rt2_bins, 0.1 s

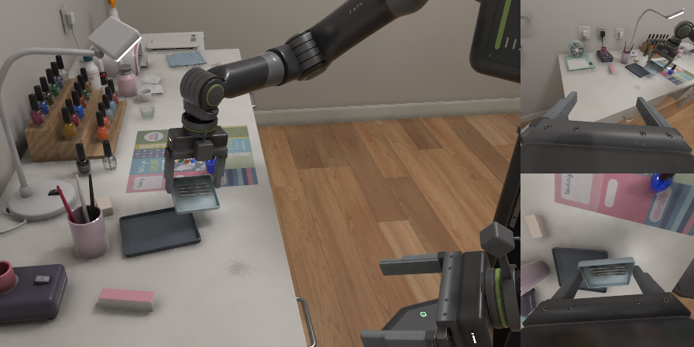R 458 -526 78, 14 -7 -99, -91 37 -16, 93. L 590 -12 204, 33 -86 -39, -93 -37 4, 110. Camera 1016 185 669, -62 -58 -54, -68 73 0

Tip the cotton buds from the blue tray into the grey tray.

0 138 122 130 110 131 132 45 128 128 128 128 128 128 0
